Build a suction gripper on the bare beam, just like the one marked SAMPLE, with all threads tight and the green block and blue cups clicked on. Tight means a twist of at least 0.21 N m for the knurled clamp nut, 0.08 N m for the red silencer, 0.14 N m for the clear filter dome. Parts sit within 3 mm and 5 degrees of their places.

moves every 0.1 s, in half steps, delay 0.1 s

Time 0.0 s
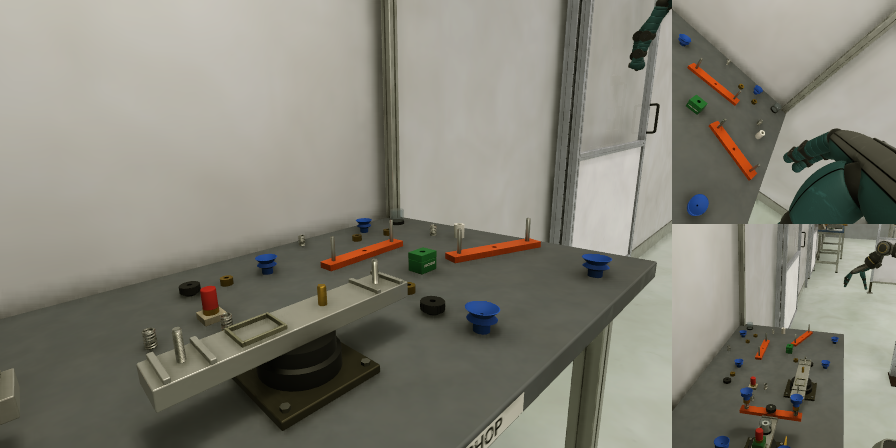C514 R609481382500600500453500588081t513490603i518589604m503590605e643446285

hold
R502500501 B503503503
B512509510
B525518520
R493502505 B537527530
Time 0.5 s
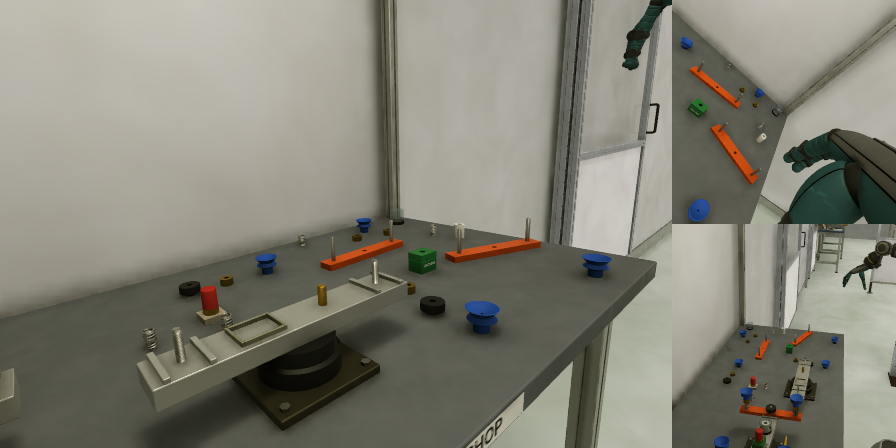C514 R602480382500600500451499587081t513490603i518589604m503590605e638446287

B545534537
B549538541
B550539542
B547536539
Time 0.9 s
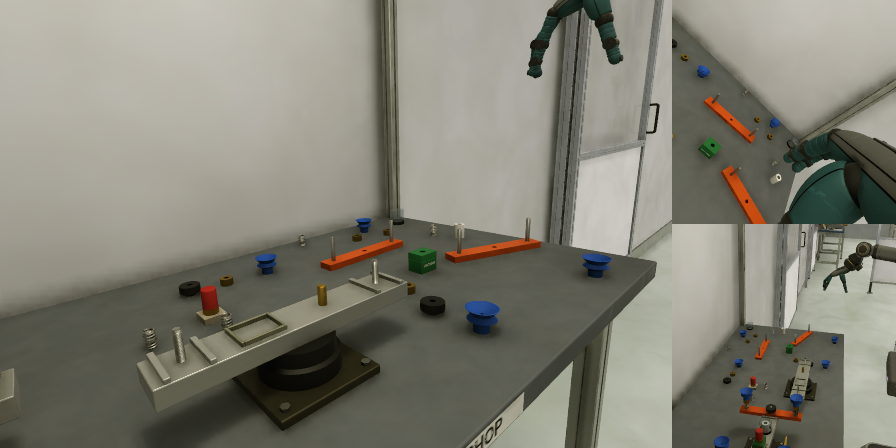C514 R568481386500600500442500581081t513490603i518589604m503590605e615446295

B541531534
B531523526
B519514516
hold
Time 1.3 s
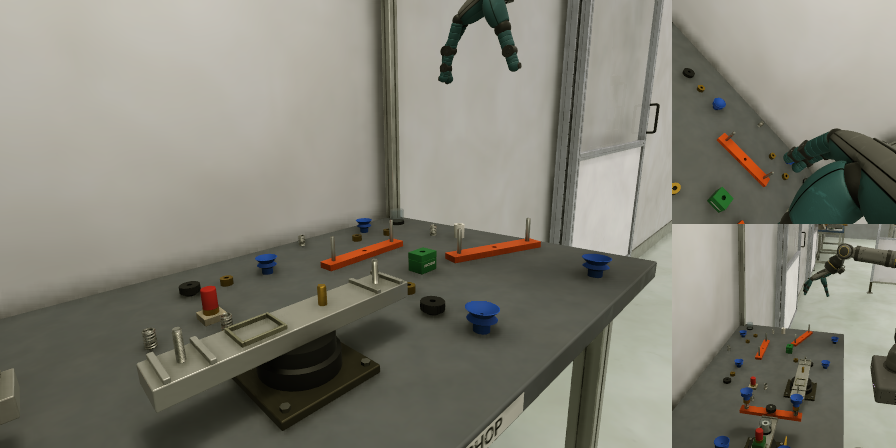C514 R544481387500600500436500577081t513490603i518589604m503590605e598446299

hold
hold
hold
hold
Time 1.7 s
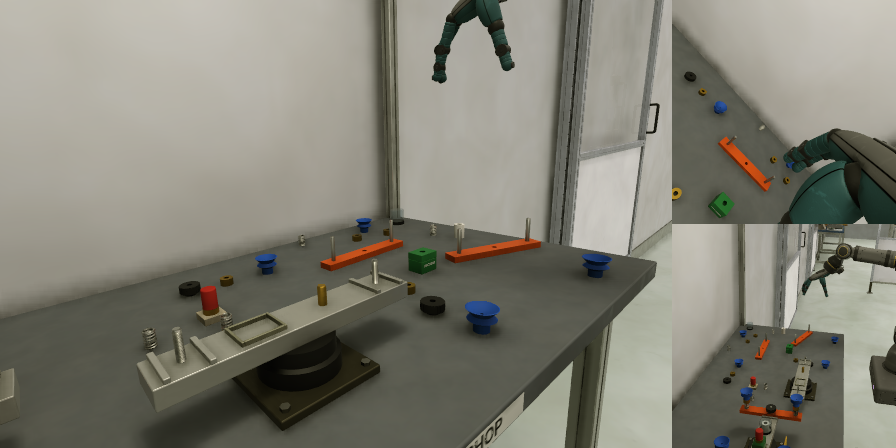C514 R545481387500600500436500577081t513490603i518589604m503590605e598446299

R505506509500502500500i500498501
R512516520500504500500t500510503i500494502m500496501
R523544539500510500500t500502501i500498501m500498500
R535570556500514500500t500508502i500495501m500496500
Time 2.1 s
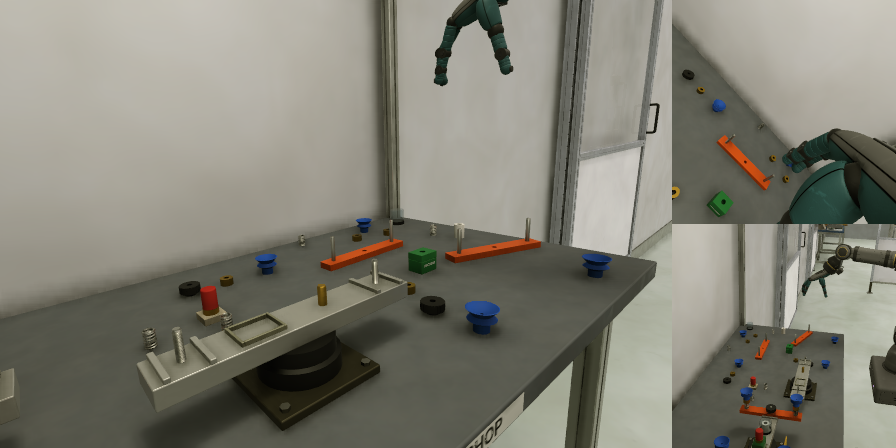C514 R546483389500600500437500578079t513495605i518585606m503587606e598446300

R544596570500516500500t500520502i499487502m500492500
R549610577500518500500t500502501i500501500m500500499
R551618581500520500500t500494498m500501499
R552622582500520500500t500488498m500503500
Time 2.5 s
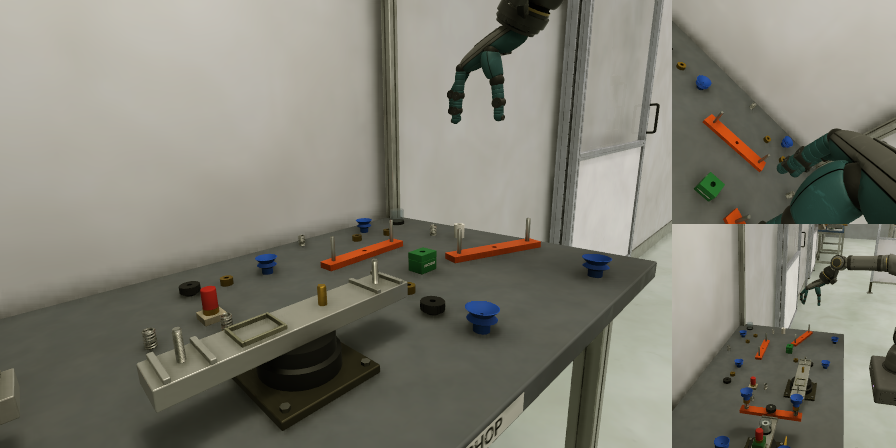C514 R553499401500600500445500584070t513500606i517581607m503585605e595447307

R552622582500520500500
R554622583500520500500
R552622582501520498500
R552622582501520498500
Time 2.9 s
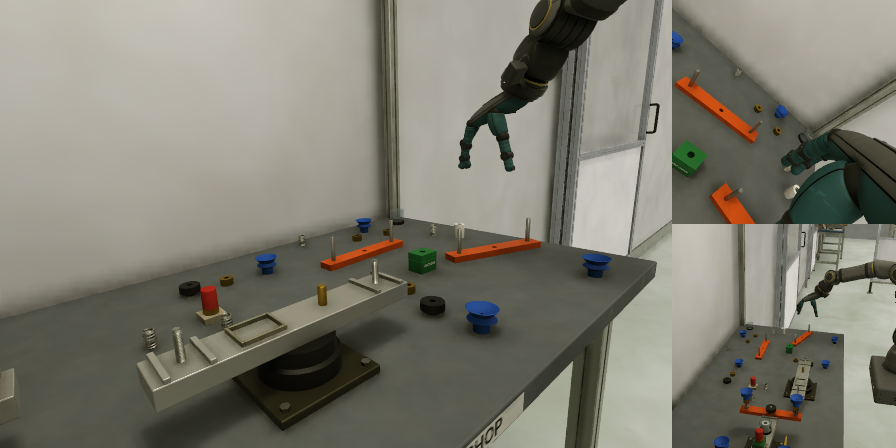C514 R562519414500600499454501589079t513494604i518585606m503586605e591449319

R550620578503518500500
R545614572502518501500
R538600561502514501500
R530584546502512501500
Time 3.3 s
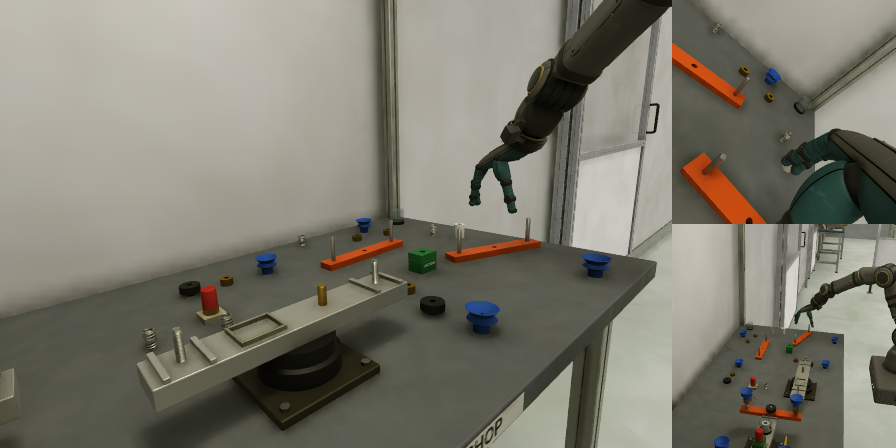C514 R569538426500600499464501593079t513493604i518585606m503586605e589456333

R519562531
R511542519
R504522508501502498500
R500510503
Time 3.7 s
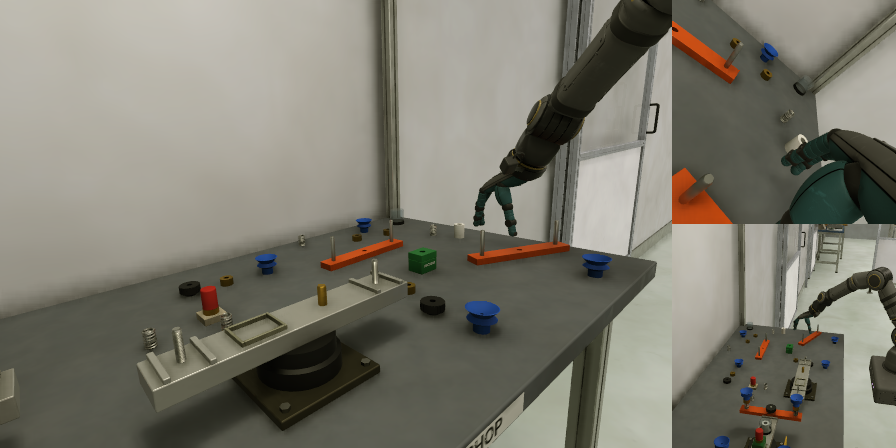C514 R572546430500600500466500594079t513493604i518585606m503586605e590460339

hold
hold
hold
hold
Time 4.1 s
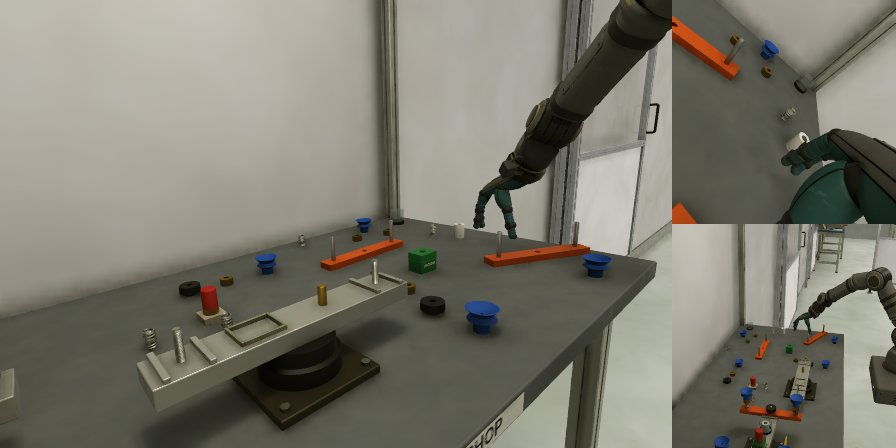C514 R572547430500600500467500594079t513493604i518585606m503586605e589460339

hold
R499498502
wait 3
R505486497500502500500
R515476491
R541474474500508500500
R566484458499512502500
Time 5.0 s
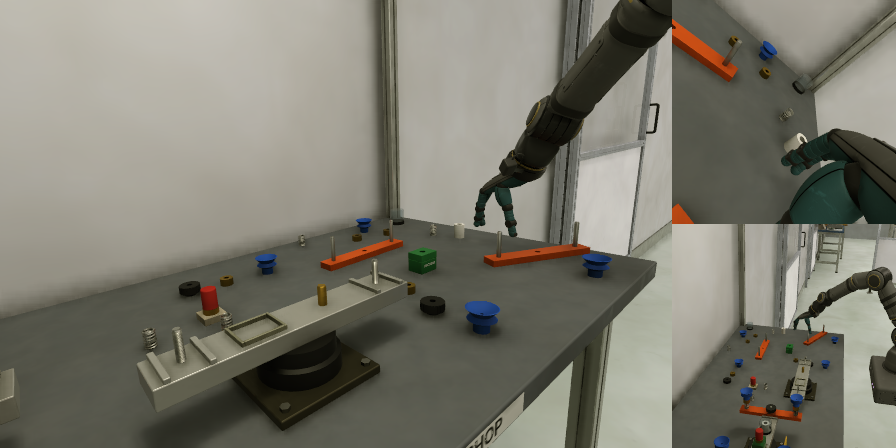C514 R573545429500600500467500595079t513493604i518585606m503586605e590458337

R578500450499514502500
R573514453500514500500
R552524467
R531526481498506499500
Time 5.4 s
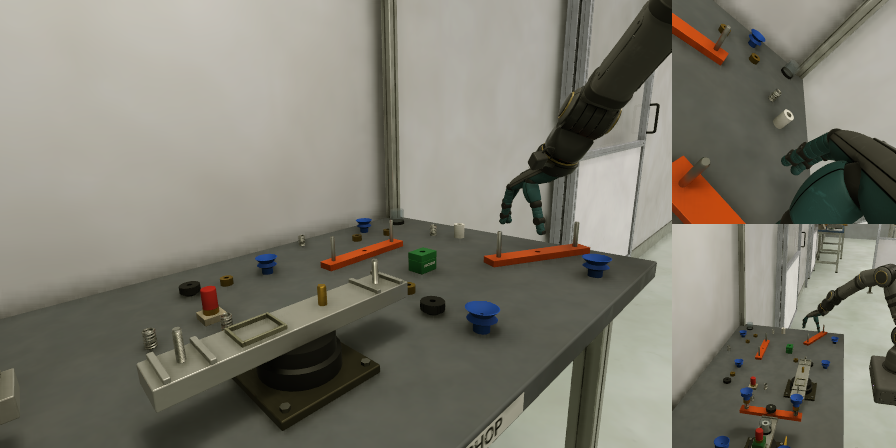C514 R584545422500600500475500597079t513493604i518585606m503586605e595454332

R515518491
hold
hold
hold
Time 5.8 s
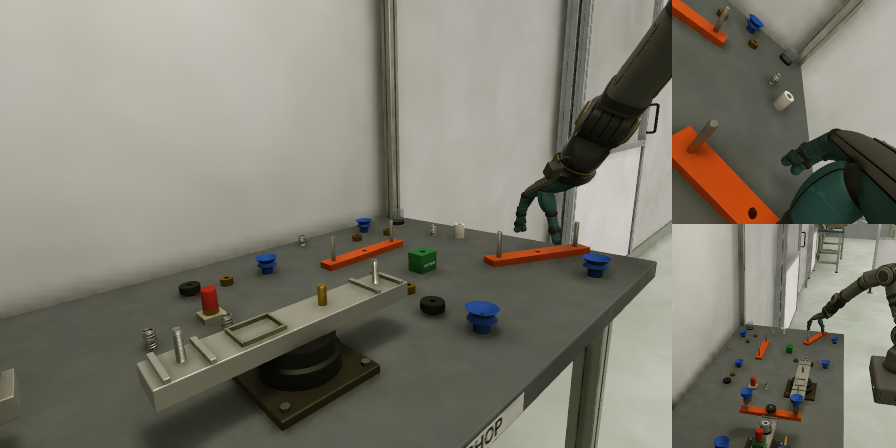C514 R587548420500600500476500597079t513493604i518585606m503586605e596455332

hold
R499518502t500505500i500497500m500495500
R500536500500502500500t500511500i500492500m500489500
R500548500t500511500i500492500m500489500
R500546500t500510500i500495499m500488500
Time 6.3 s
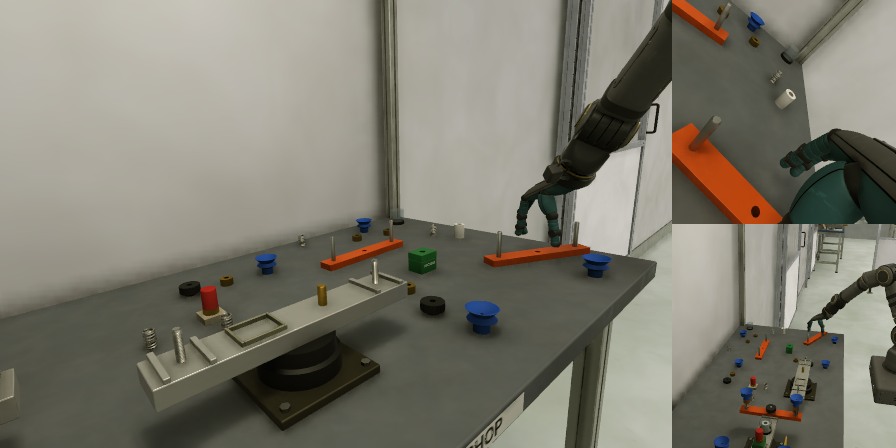C514 R587551420500600499477501597065t513501605i518578607m503578605e597456334

R500532500t500511500i500494499m500488500
R500518500t500511500i500492499m500488500
R500508500t500510500i500491500m500488500
Rt500510500i500489500m500489500
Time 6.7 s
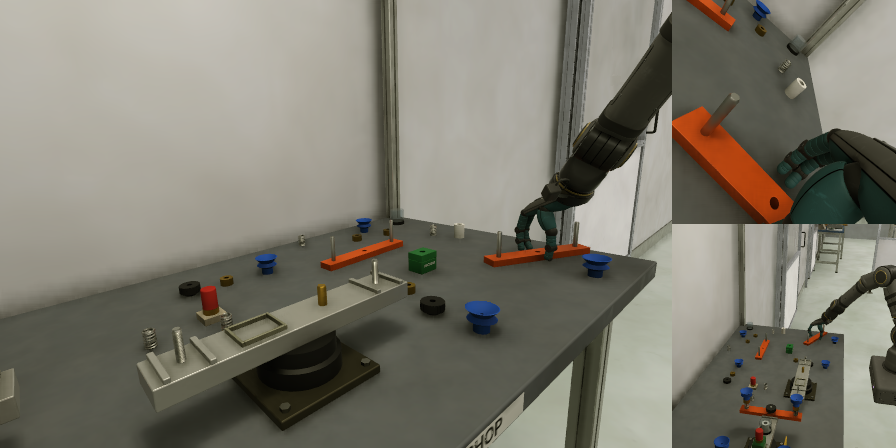C514 R587556420500600500477500597041t513513605i517570605m503564606e599457336

Rt500509500i500488500m500494500
Rt500504500i500494500m500496500
Rt500498499i500494499m500499499
Rt500506498i500497499m500496498
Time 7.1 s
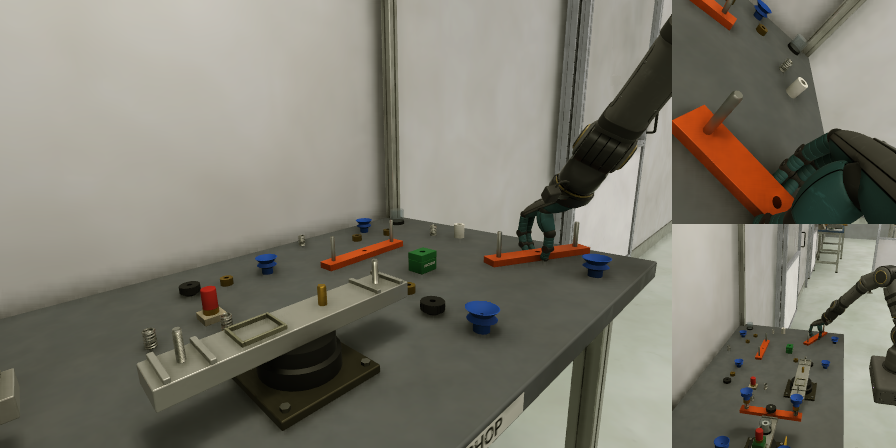C514 R587556420500600500477500597028t513517605i517558605m503558606e599457337

Rt501512497i500494498m500495498
R500496500t501517496i500493498m500494498
R498482499
R494464495500498500500
R475440480500488500500
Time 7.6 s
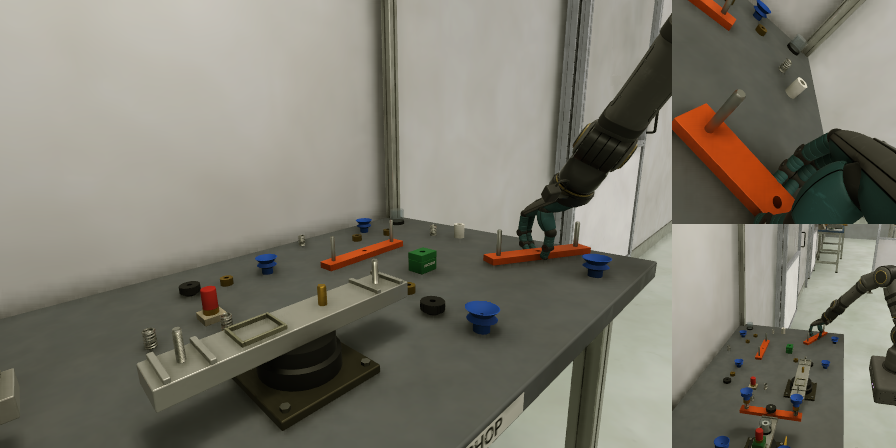C514 R587554420500600499477501597025t513520604i518557605m503557605e598457335

R453424463500478500500t501514497
R428426443500466500500
R409438431500456500500
R398456422500450500500
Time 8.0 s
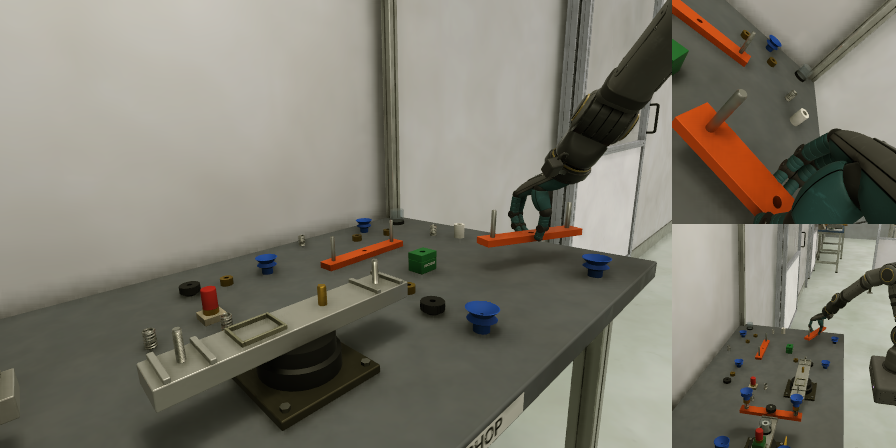C514 R578543412500600500462500593025t513520604i518557605m503557605e596451325

R394466418500448500500
R393474416500448500500
R392476414500448500500
R392478414499448502500
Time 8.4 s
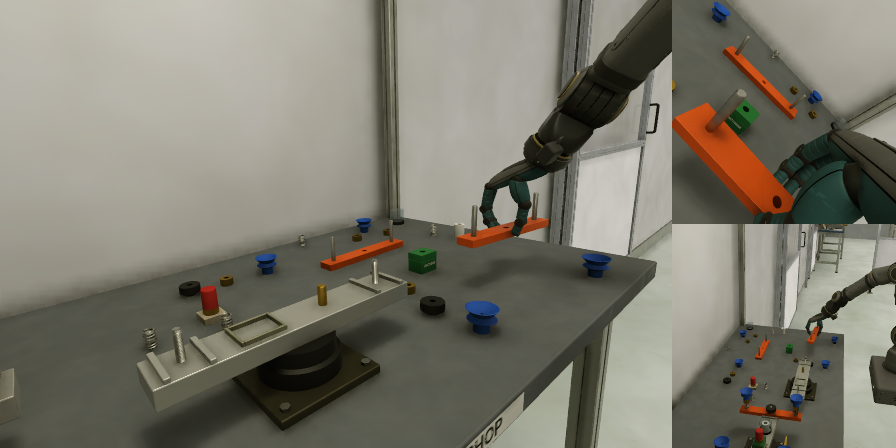C514 R561538399500600501438500578025t513520604i518557605m503557605e595448316

R392478414499448502500
R393476416499448502500
R393476416498448499500
R392476417498448499500
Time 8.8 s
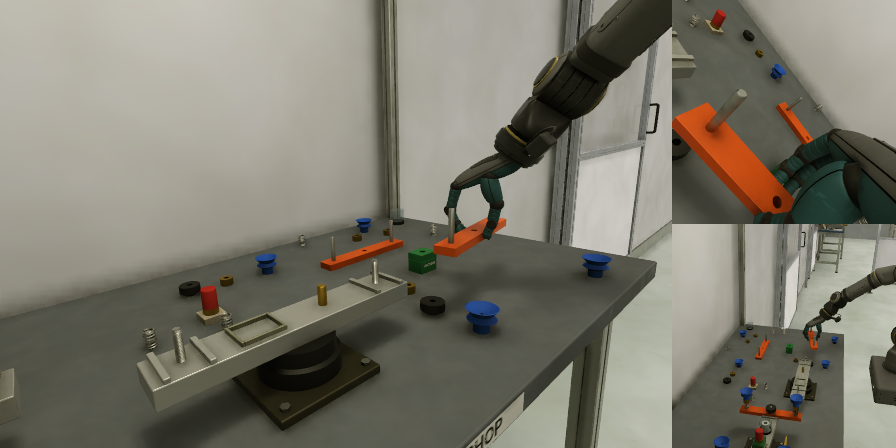C514 R543535385500600500418500557025t513520604i518557605m503557605e593447311

R392478417500448500500
R392478417499448502500
R393478416499448502500
R393476416499448502500
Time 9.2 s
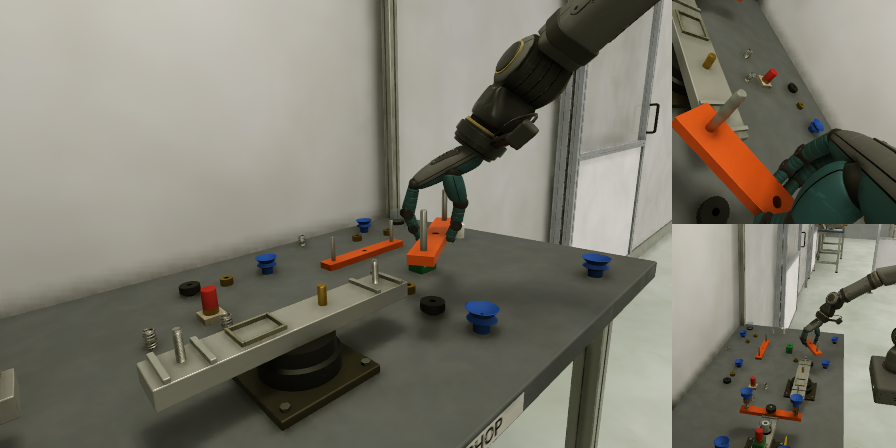C514 R526531371500600500405500531025t513520604i518557605m503557605e592447310

R393476416499450502500
R393476416499450502500
R394476418500450500500
R394478418500448500500
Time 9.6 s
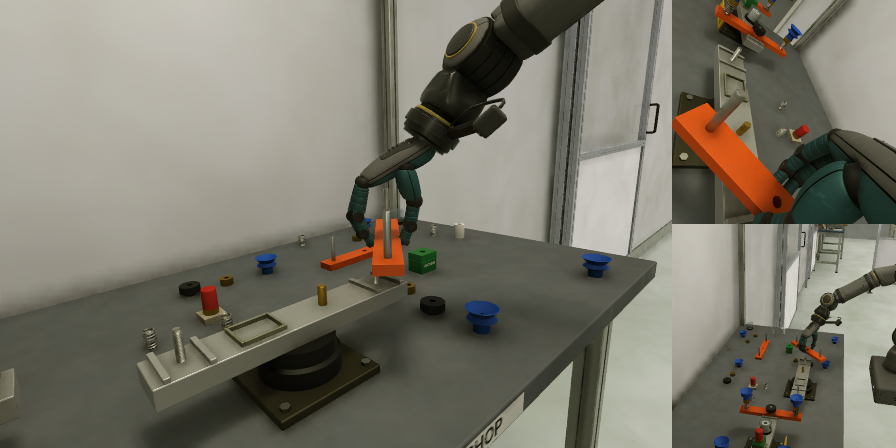C514 R508528357500600500400500503025t513520604i518557605m503557605e588448313

R395478417500448500500
R393476416499448502500
R393476416499448502500
R393476416499450502500
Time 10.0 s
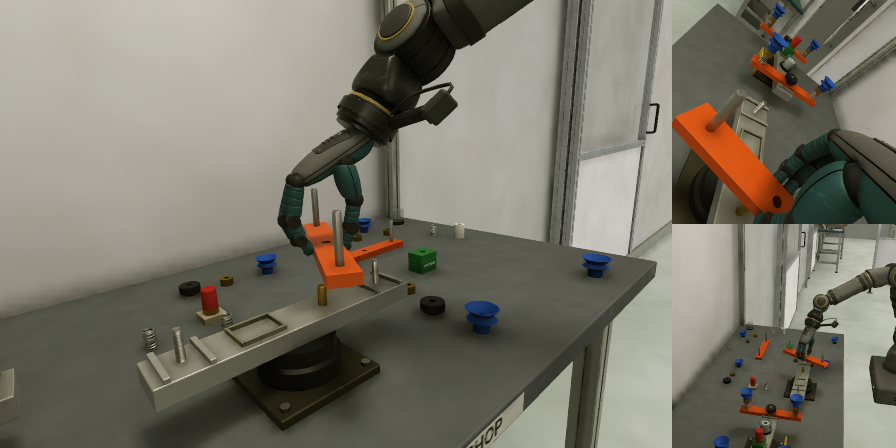C514 R491524343501600500404501473025t513520604i518557605m503557605e581451319

R395480417499450502500
R398488419499450502500
R403500423499454502500
R418518435499460502500
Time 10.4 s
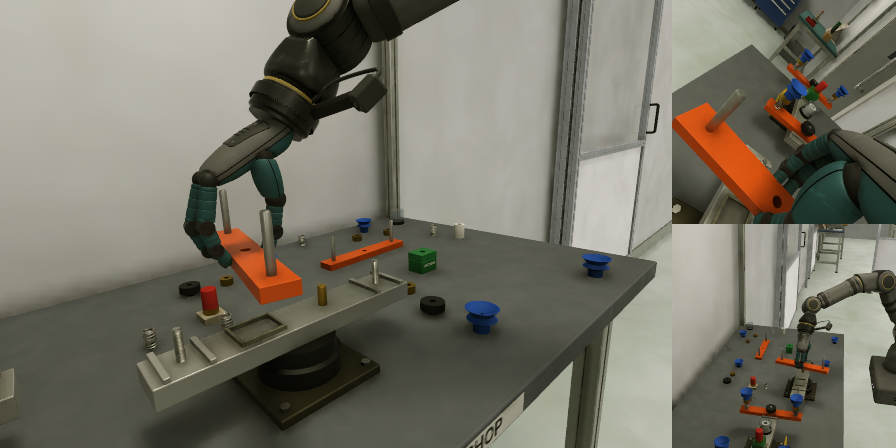C514 R474522330501600500415501448025t513520604i518557605m503557605e568459325

R437532450502470501500
R462536470502482501500
R481532485500490503500
R495520496
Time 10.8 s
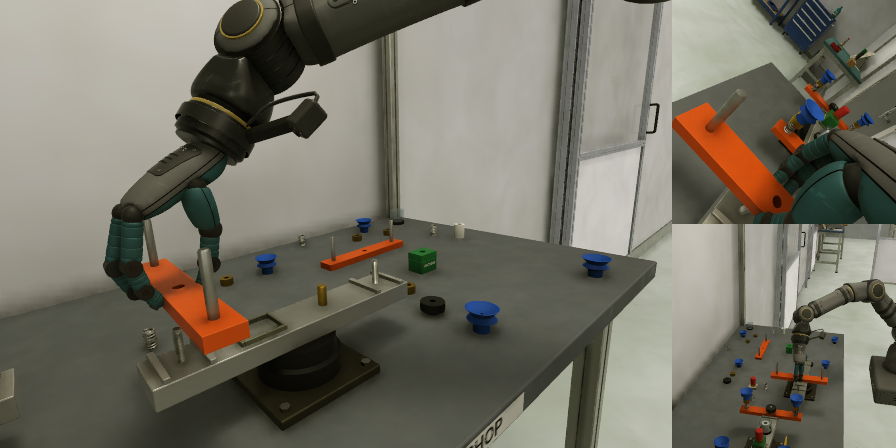C514 R466528323501600500423501436025t513520604i518557605m503557605e559466327

R500510500
hold
hold
Rt500514497m501493498
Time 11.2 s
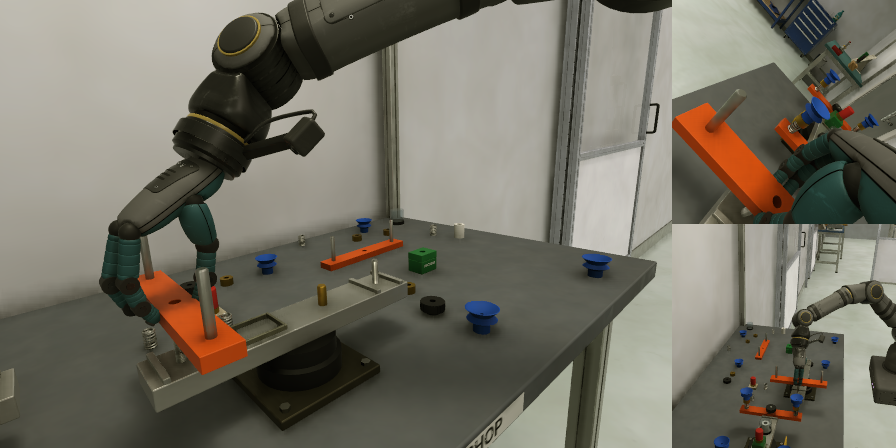C514 R465530323500600500423500436025t513520604i518557605m503557605e559466328

hold
hold
hold
R503496502
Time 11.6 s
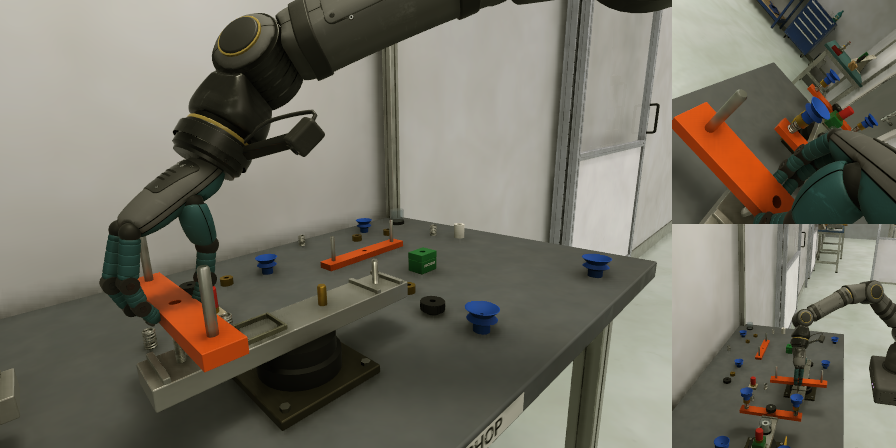C514 R465530323500600500423500436025t513520605i518557605m504558606e559466328

hold
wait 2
R506502499504500501500
R508506496509500502500
R507510495
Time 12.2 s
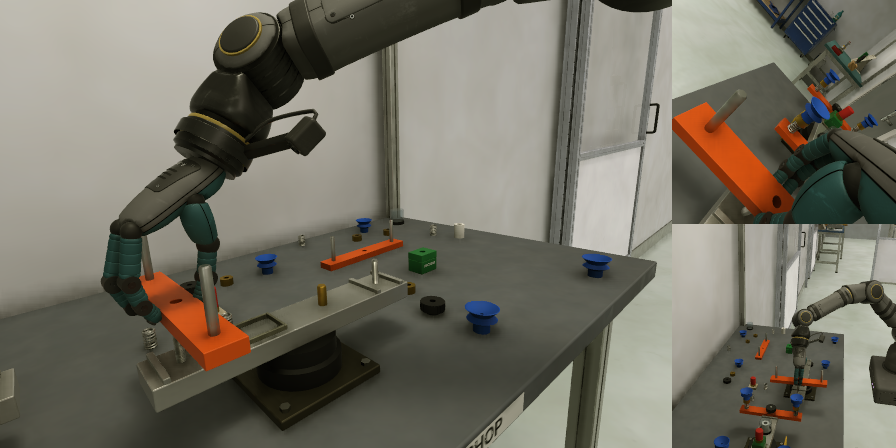C514 R466530323500600501423500436025t513520605i518557605m504558606e559466327

R500510497
R493512499
R487512500
R493512499
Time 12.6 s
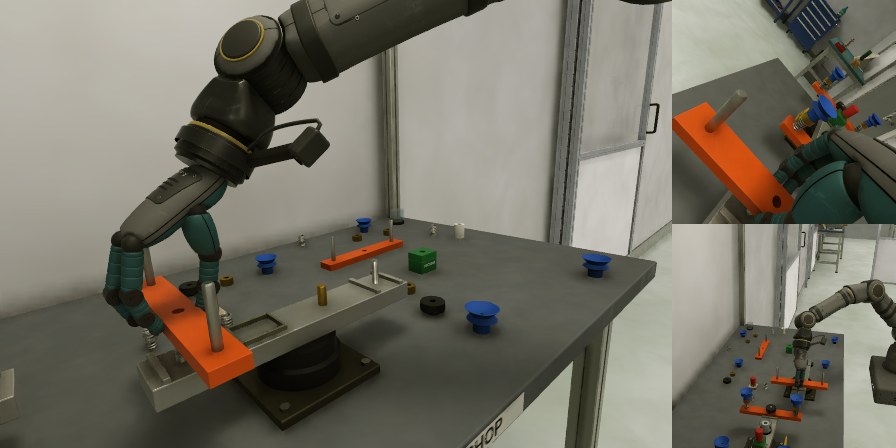C514 R465532322499600504423502436025t513520605i518557605m504558606e559466327

R500510500
R506506502
hold
hold
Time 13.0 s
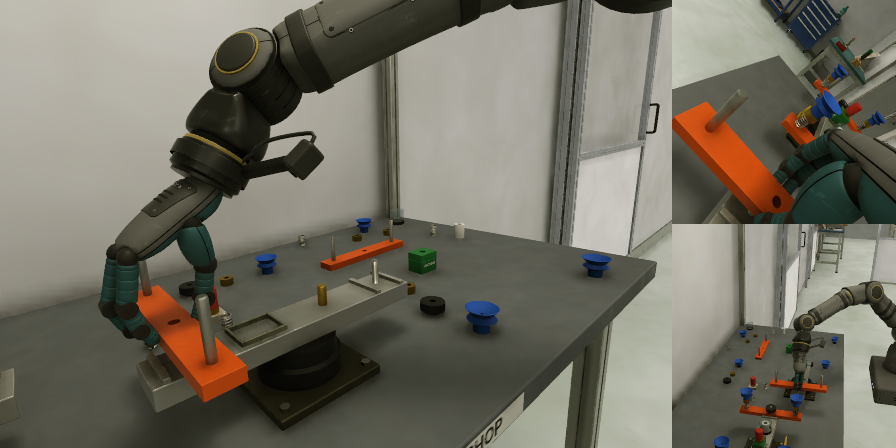C514 R465534322499600504423502436025t513520605i518557605m504557606e558467327

hold
hold
R502510501
R502522501
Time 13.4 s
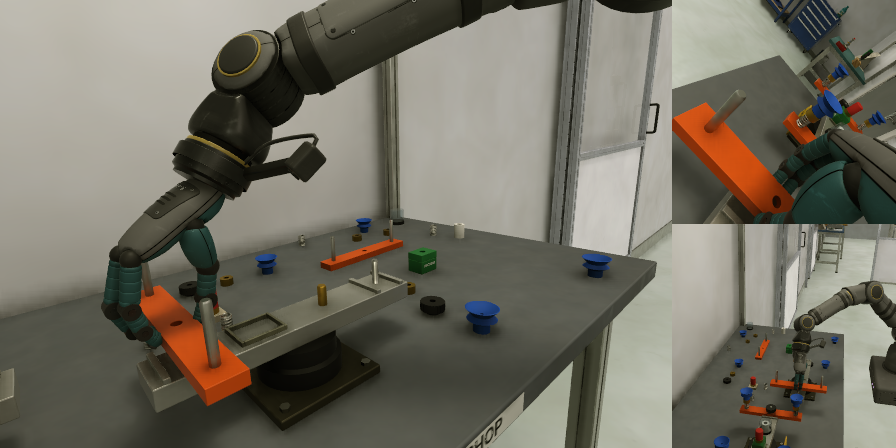C514 R465534322499600504423502436025t513520605i518557605m504557606e558467327

R503528502
R503522502
R502512501
R502506501
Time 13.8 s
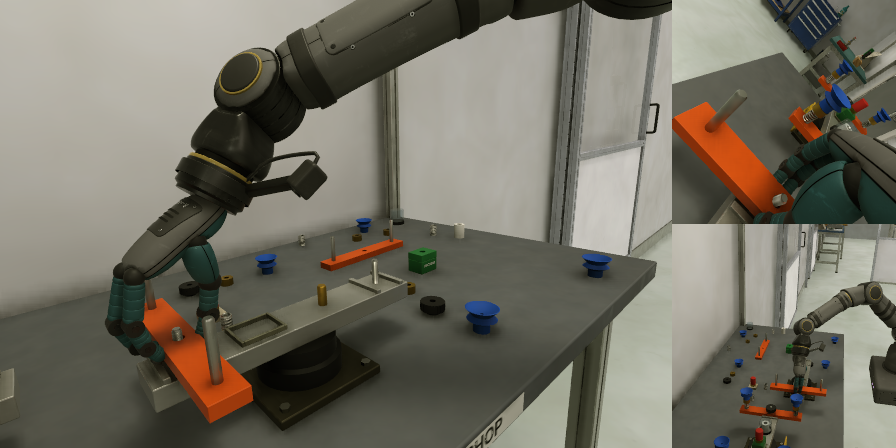C514 R465538322499600504423502436025t513520605i518557605m504558606e558468328

R500502500
R500502500
hold
hold
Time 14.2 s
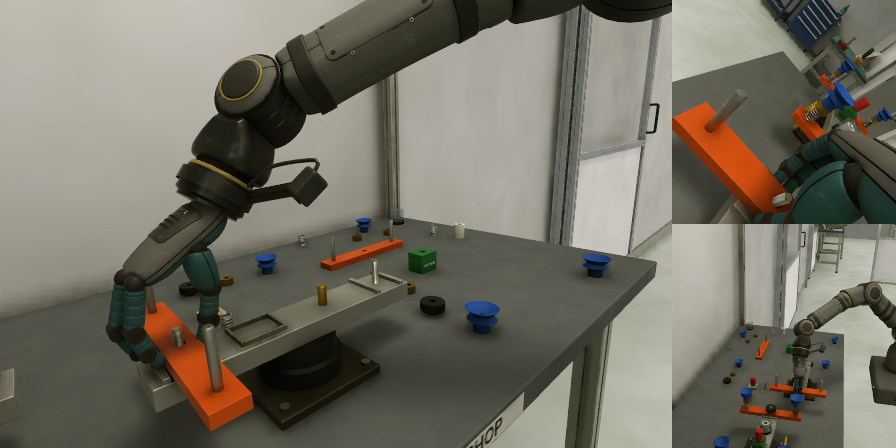C514 R465539322499600504423502436025t513520605i518557605m504557605e557468328

R502502501
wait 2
Rt501508498i500497499m500497499
Rt500499500i500499500m500499500
R502500501i500501500m500501500
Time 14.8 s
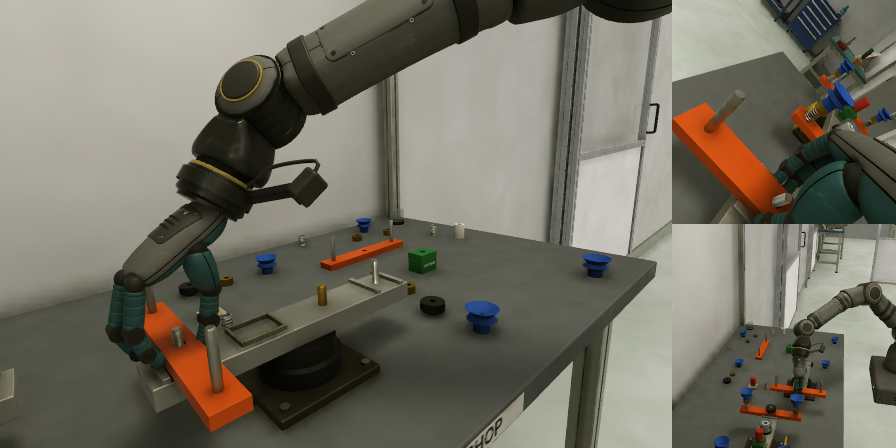C514 R465539322499600504423501436026t513518605i518557605m504557605e557468328

R502496501t500499500i500502500m500502500
R502482501t500499500i500503500m500503500
R502462504t500498500i500503500m500503500
R508430516500506500500t500493500i500509501m500509500
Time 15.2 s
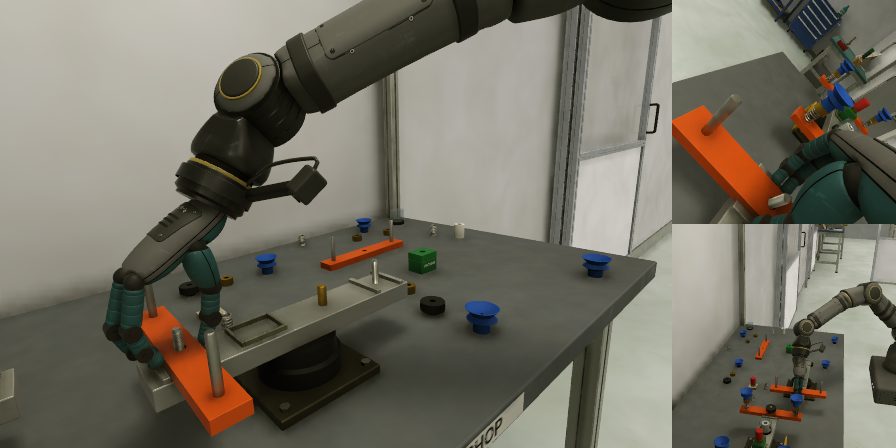C514 R465537322499600504423502436031t513517605i518560605m504560605e558467328

R515408535500514500500t500488500i500514501m500514500
R529410569500528500500t500484500i500518501m499517500
R540432598498538499500t500482500i500519500m499518500
R548466620498546499500i500512499
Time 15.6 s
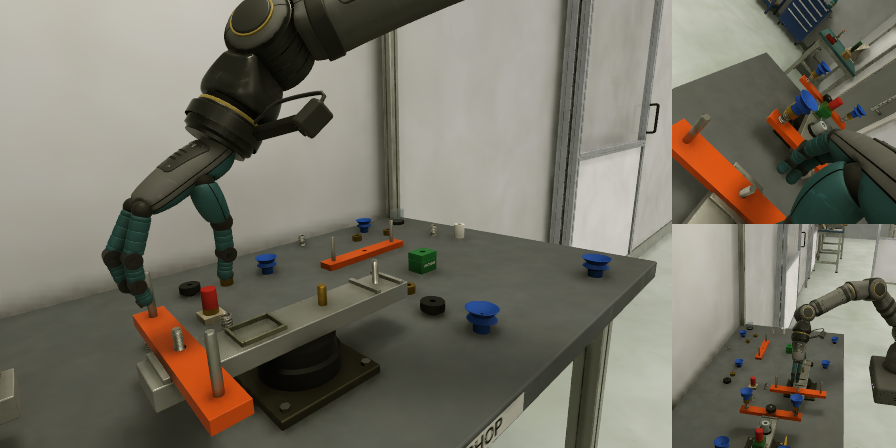C514 R468523331500600504416502446065t513501605i518580606m504578606e564462327

R552492628498550499500t500492499i500506499m500508499
R554510632498552499500
R554516632500552500500t500499500m500501500
R554520632499552502500
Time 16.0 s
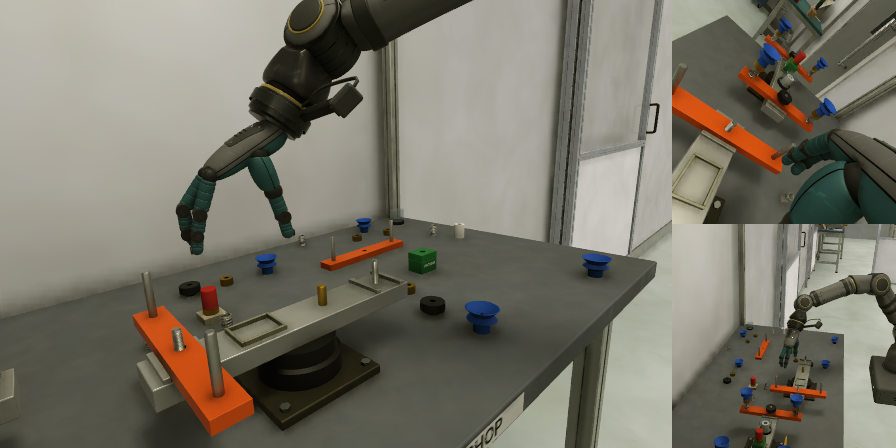C514 R477523352501600503404502471080t513493604i518586605m503586605e570459328

R554520632500552500500
R554522632499552502500
R555522630500552500500
R555522630500552500500
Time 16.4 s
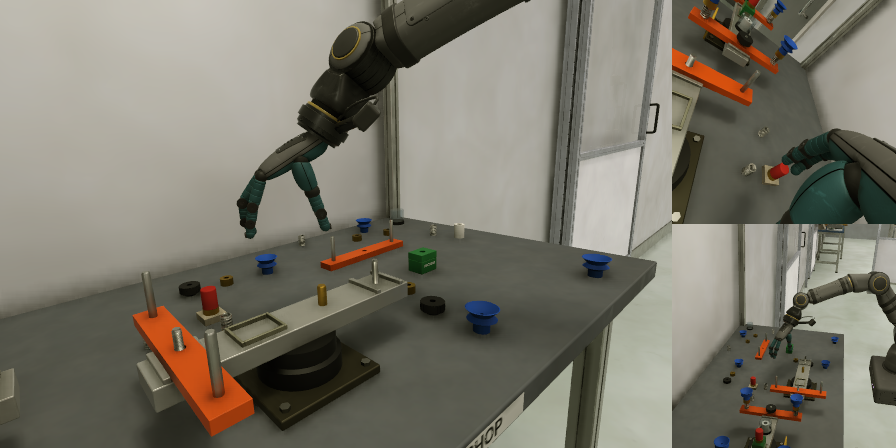C514 R485527373501600502400501500080t513493604i518586605m503585605e573460331

R555520630500552500500
R552520631499552502500
R552522631499552502500
R554520632499554502500
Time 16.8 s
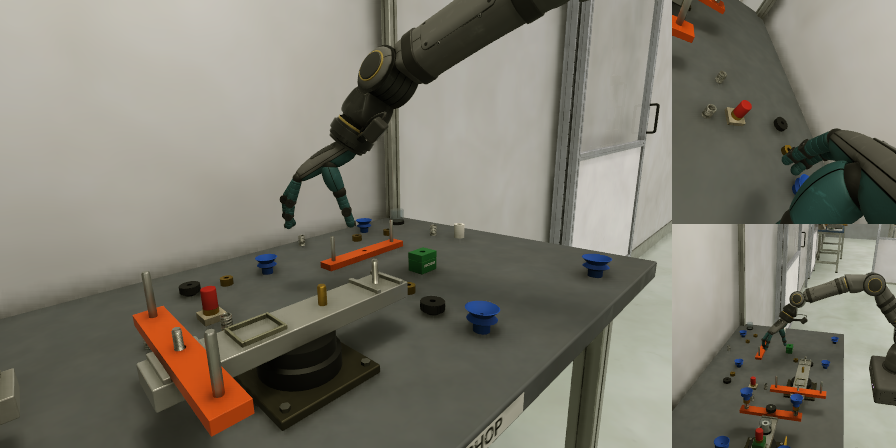C514 R494530394501600500404501529080t513493604i518586605m503585605e573463336

R554522632500552500500
R553522629500552500500
R553526629502552501500
R550532624502550501500
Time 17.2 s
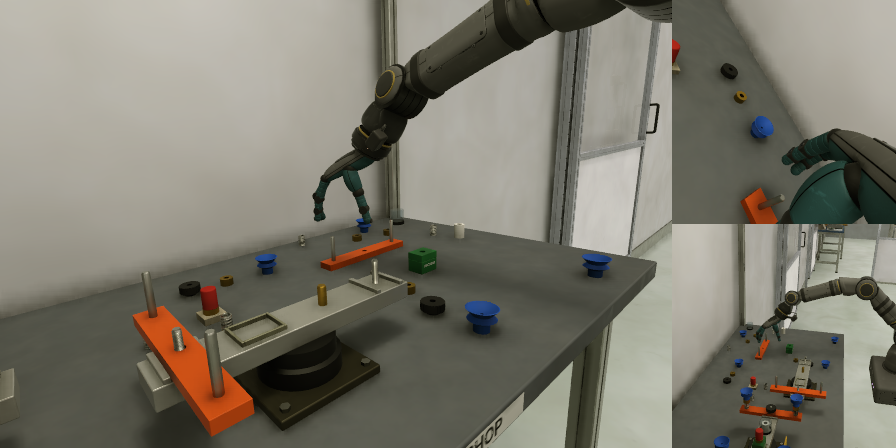C514 R502534415501600499417501556080t513493604i518586605m503585605e571469342

R548542617502546501500
R540552595502538501500
R530558572502530501500
R519552543
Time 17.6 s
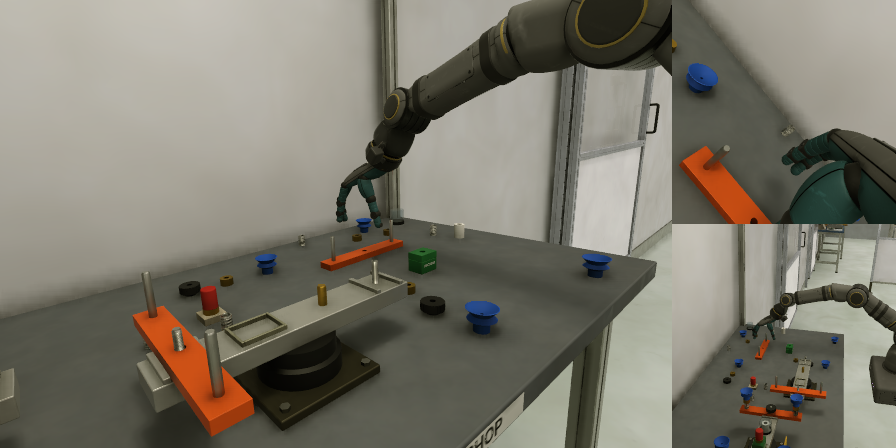C514 R509542432500600499432501573080t513493604i518586605m503585605e568479349

R510542523500510500500
hold
R500512503
hold
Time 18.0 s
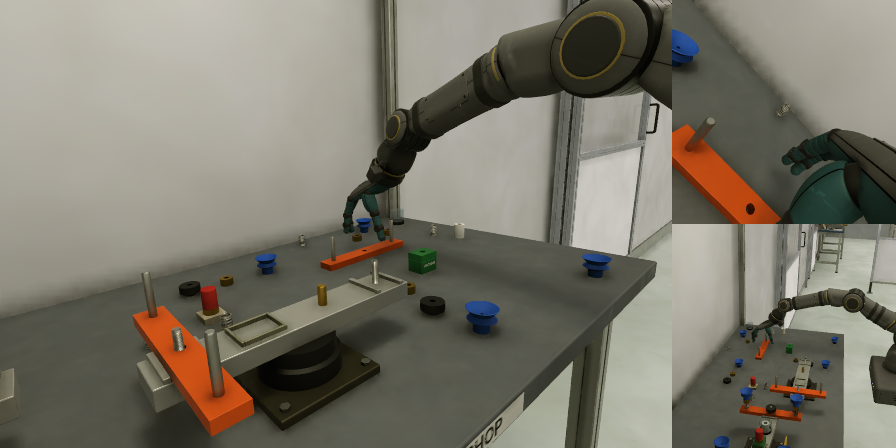C514 R510547435500600499435501576080t513493604i518586605m503585605e567483350

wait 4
R500500500
R498500499
hold
hold
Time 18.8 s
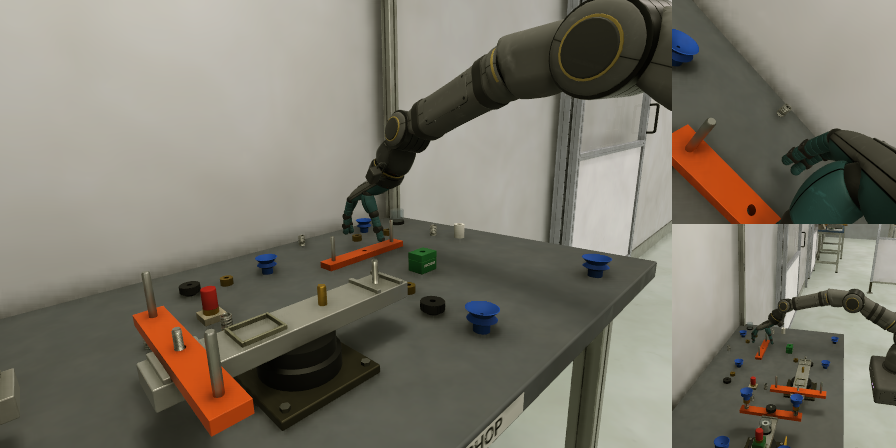C514 R510547434500600499435501576080t513493604i518586605m503585605e567483350

hold
R500518500t500503500i500496500m500498500
R500536500t500509500i500491500m500492500
R501550498t500512500i500488500m500488500
R500548500t500511500i500488500m500488500
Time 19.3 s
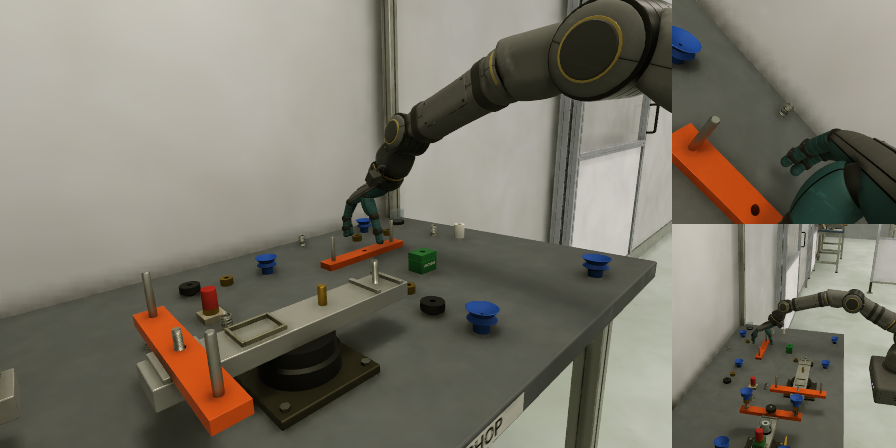C514 R510550434500600499435501576068t513499605i518579605m503581605e566484351

R502532501t500511500i500488500m500488500
R500520500t500512500i500488500m500488500
Rt500511500i500488500m500488500
Rt500510500i500489500m500488500
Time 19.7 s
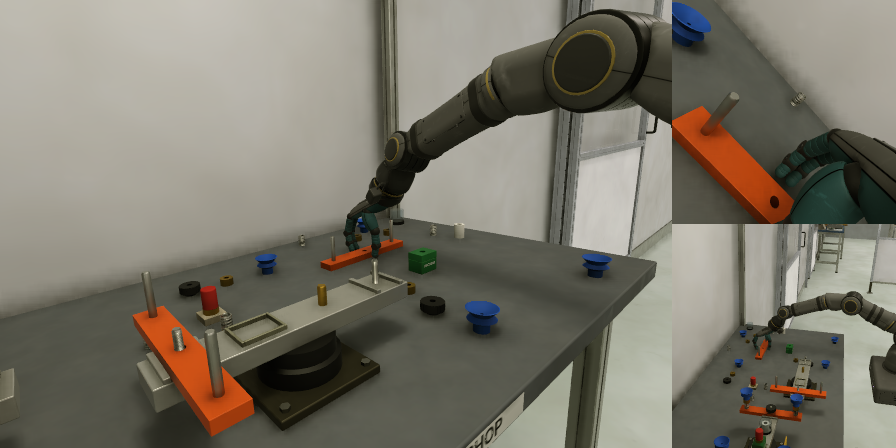C514 R510556434500600499435501576040t513512605i518564605m503566606e566486352

Rt500509500i500495500m500494500
Rt500504500m500495500
Rt500501499i500497499m500499499
Rt501506498i500493498m500497498
Rt501512497i499490498m500495498
R503496500t501514497i499491498
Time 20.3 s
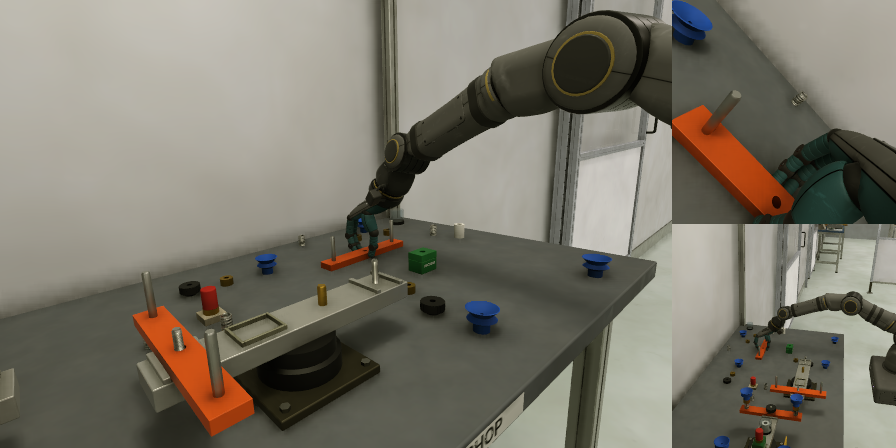C514 R509556434500600499435501576026t513518604i518557605m503558605e566486352

R501480498i499491498m500495499
R501460496502496501500
R499428482502488501500
R500404462500476500500t501514497
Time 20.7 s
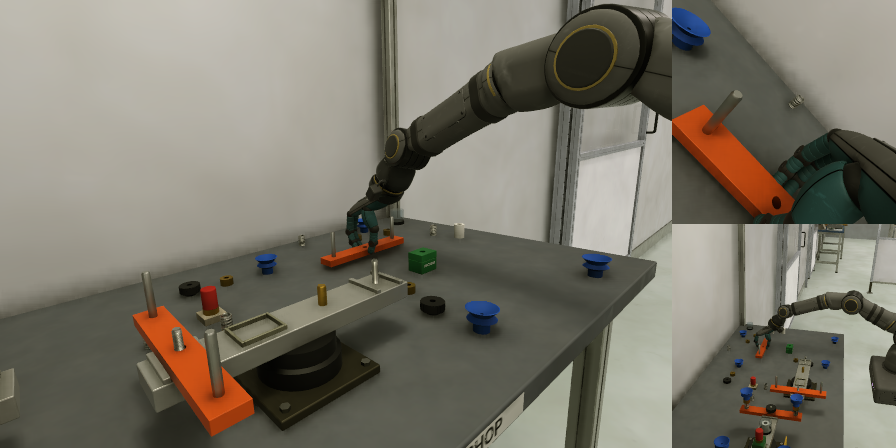C514 R510552434500600500434500575025t513519604i517556605m503557605e567483351

R501398434500462500500
R501410414500450500500
R501434399500440500500
R500452390500434500500
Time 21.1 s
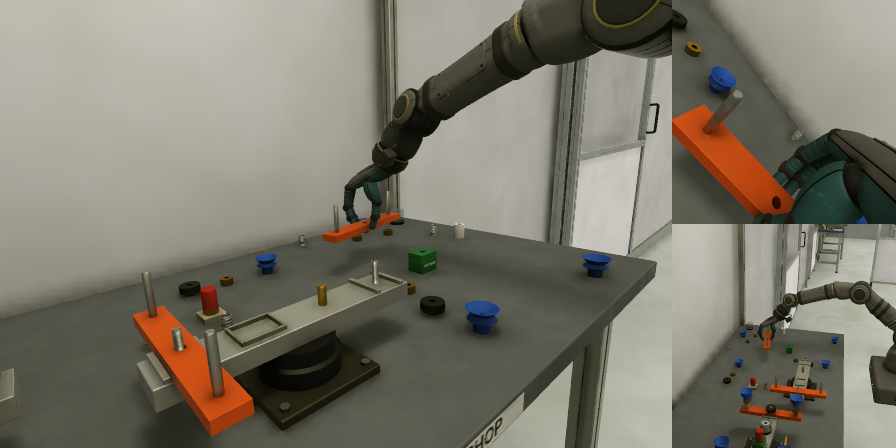C514 R509537422500600500418500557025t513519604i517556605m503557605e574471346

R499466385498430499500
R499474385498430499500
R501478383498430499500
R499480385498430499500
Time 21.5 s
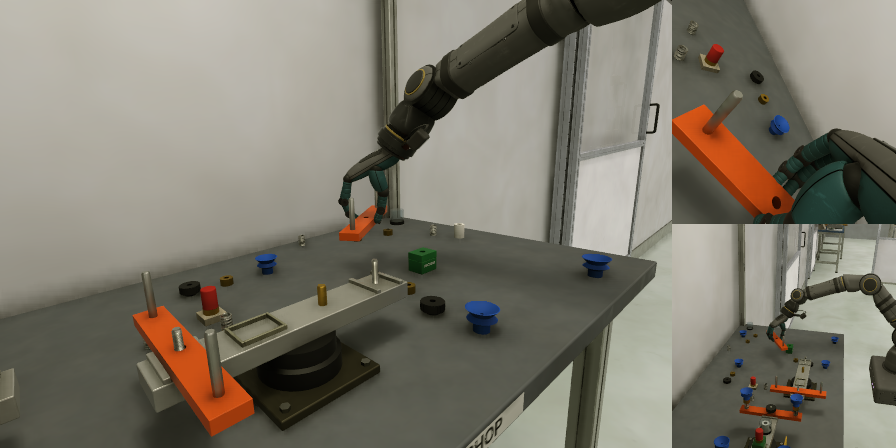C514 R509533403500600500403500522025t513519604i517556605m503557605e582463341

R501480383499430502500
R498478384499430502500
R499480385497430500500
R499480385498430499500
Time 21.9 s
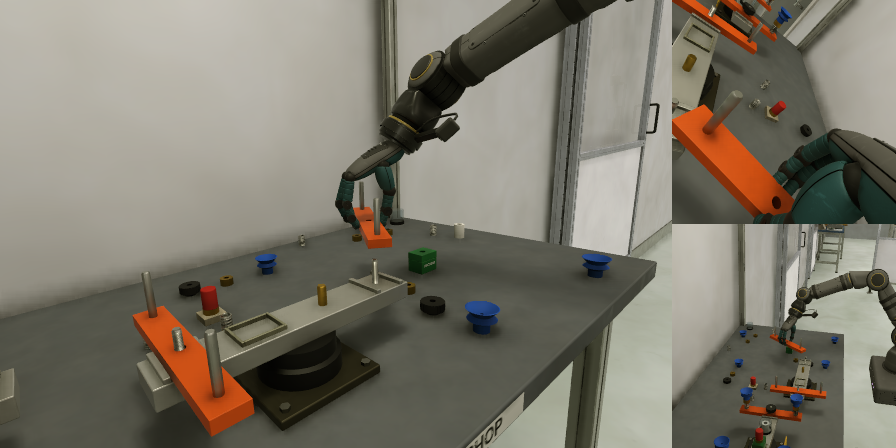C514 R509530385500600501401500484025t513519604i517556605m503557605e586459337

R500484388498432499500
R499486392498434499500
R499494405497442500500
R501500422497452500500
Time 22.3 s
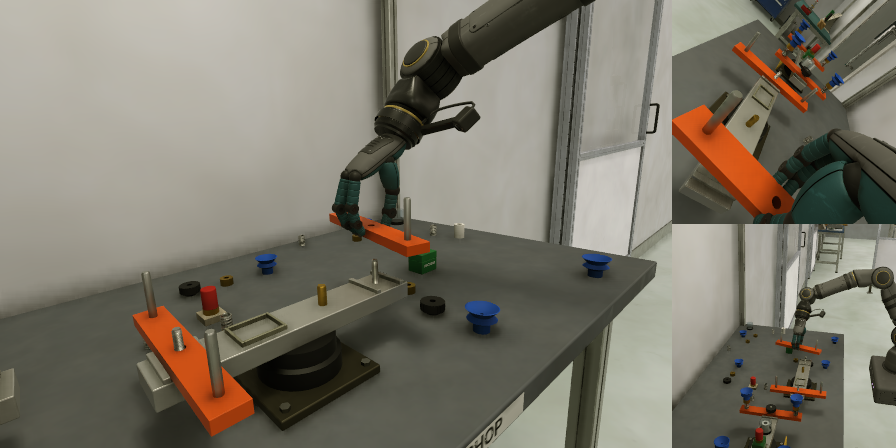C514 R509528367500600501414501449025t513519604i517556605m503557605e586457334

R501506444497466500500e492496491
R502510466500478500500
R499508482
hold
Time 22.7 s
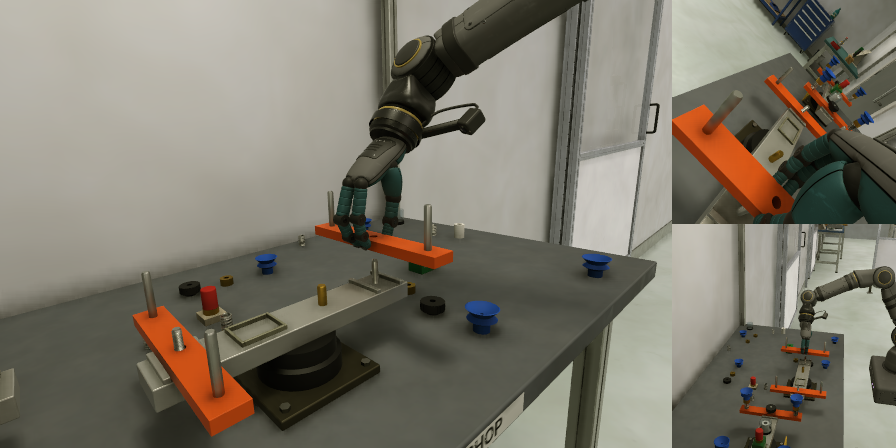C514 R509529360500600500423500436025t513519604i517556605m503557605e585456333

R501500498
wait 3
R506504499
R508510499501500498500
R508514499
